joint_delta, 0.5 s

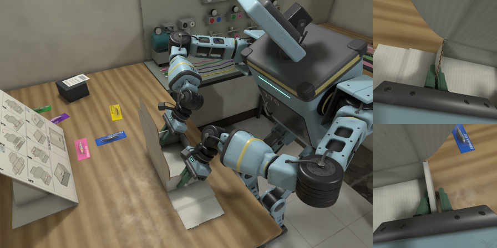R joints 131 29 -111 110 54 -75 92, 587 -126 852, 60 -10 -79, -5 -100 8, 22. L joints 121 29 -99 104 50 -72 81, 609 98 843, 60 -3 -80, -5 -100 0, 3. Torso joints 337. Base. Camera 826 595 1550, -34 -69 -63, -90 44 -1

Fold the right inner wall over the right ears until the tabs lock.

R500493490498485485503499 L492500494500489507503497
